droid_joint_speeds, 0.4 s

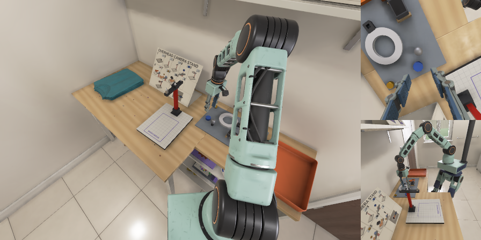R joints 15 46 7 85 -6 49 -41, 591 -91 138, 0 2 -100, -58 82 1, 51. Torso joints 382. Base. Camera -4 130 753, 63 -4 -78, -6 -100 0

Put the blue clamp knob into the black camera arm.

[0.03, 0.27, 0.04, -0.14, -0.12, -0.11, -0.29, 0.63, 0.000, 0.000, 0.000, 0.000]
